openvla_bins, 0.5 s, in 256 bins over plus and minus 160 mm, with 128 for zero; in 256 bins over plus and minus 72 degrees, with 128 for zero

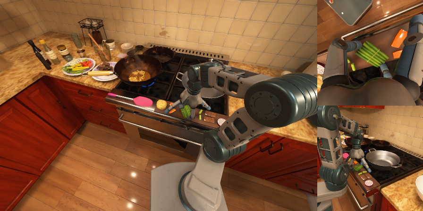R 162 32 706, 0 63 78, -10 -77 63, 85, tips 0 -43 157, 119 0 142, 0 61 158, -121 0 141. Base. Camera 1529, 0 -63 -78

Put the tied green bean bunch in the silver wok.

127 130 127 128 141 144 112 128 128 128 128 128 128 128 128 128 128 128 128 128 128 128
